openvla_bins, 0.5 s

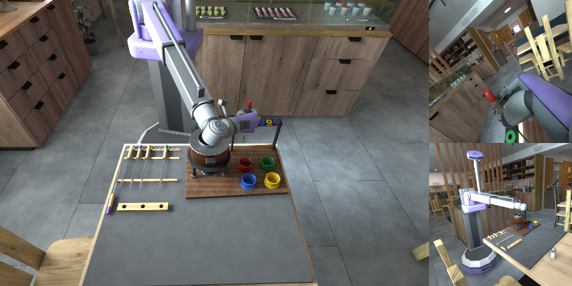R 131 -124 928, 9 -44 89, 99 8 -6, 9, tips 16 36 122, 24 60 122, 6 60 123, -8 29 71, -16 29 62. Base. Camera 841, 3 -69 -72

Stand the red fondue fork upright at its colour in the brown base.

128 139 140 128 128 128 0 128 127 129 128 129 128 128 129 129 128 128 128 128 128 128 128 128 128
